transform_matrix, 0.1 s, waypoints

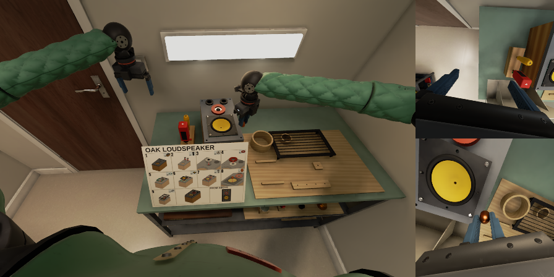R 707 -83 224, 0 0 -100, 72 -69 0, 22. L 706 392 355, 0 0 -100, 0 -100 0, 110. Base. Camera 141 13 781, 62 8 -78, 13 -99 0
right matrix: 0.689 0.725 -0.003 0.707 0.725 -0.689 -0.003 -0.083 -0.004 0.000 -1.000 0.224; gripper: 0.022
left matrix: 1.000 0.000 -0.003 0.706 0.000 -1.000 -0.001 0.392 -0.003 0.001 -1.000 0.355; gripper: 0.110
base: 0.000 0.000 0.000

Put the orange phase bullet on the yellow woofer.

right matrix: 0.626 0.780 0.000 0.712 0.780 -0.626 0.007 -0.052 0.005 -0.004 -1.000 0.228; gripper: 0.000
left matrix: 1.000 0.000 -0.002 0.705 0.000 -1.000 0.000 0.391 -0.002 0.000 -1.000 0.355
